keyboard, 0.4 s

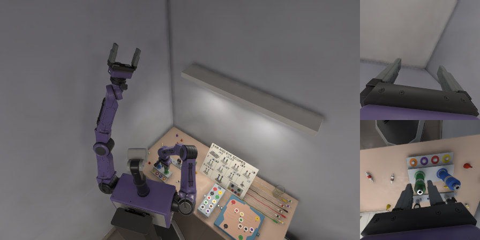R -125 1455 848, 0 100 0, -83 0 56, 38. L -223 417 795, 40 -87 27, 70 48 52, 94. Base. Camera 1577, -1 73 68, 100 1 0

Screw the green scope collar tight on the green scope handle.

R> q47
